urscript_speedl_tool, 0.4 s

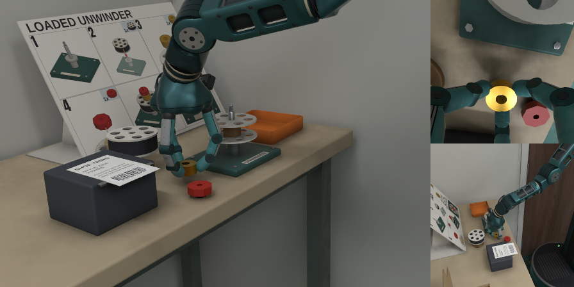R -65 313 882, 0 100 -1, 53 -1 -85, 29, tips 0 -23 152, 20 11 152, -19 11 152. Base. Camera 346, -2 30 95, 100 5 0

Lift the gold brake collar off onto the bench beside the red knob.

speedl(in_tool([0.000, 0.002, 0.034, 0.00, 0.00, 0.00]), a=5)
rq_move(231)
set_thumb([0.000, 0.000, 0.000])
set_index([0.000, 0.000, 0.000])
set_middle([-0.002, -0.002, 0.000])
set_base([0.000, 0.000, 0.000])
